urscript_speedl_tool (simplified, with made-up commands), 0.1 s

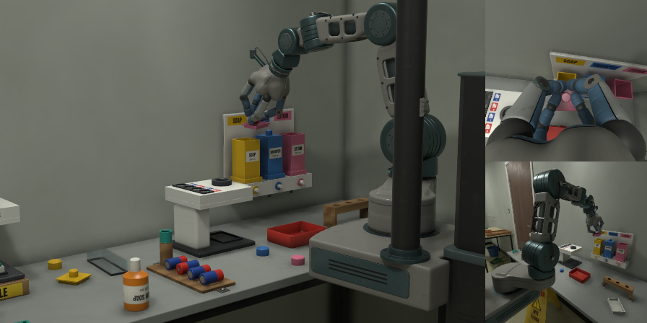R 26 205 2045, -42 75 52, 90 40 16, 15, tips 0 -9 157, 13 0 157, 0 25 157, -25 0 157. Base. Camera 528, 0 16 99, 100 1 0

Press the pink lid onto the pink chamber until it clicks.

speedl(in_tool([0.192, 0.155, 0.022, -0.05, 0.18, 0.21]), a=5)
rq_move(254)
set_thumb([0.000, 0.000, 0.000])
set_index([0.000, 0.000, 0.000])
set_middle([0.000, 0.000, 0.000])
set_ring([0.000, 0.000, 0.000])
set_base([0.000, 0.000, 0.00])
